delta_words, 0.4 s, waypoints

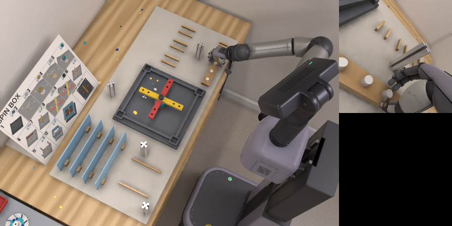R 302 1565 960, 0 100 0, -76 0 65, 26, tips 13 20 104, 20 58 105, 6 59 106, -8 34 55. Base. Camera 1608, 6 91 41, 100 -6 0

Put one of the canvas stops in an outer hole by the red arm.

R down 4 near 1 tipaway 0 close 1t500502500i499499500m500498499r500500499 B500500500
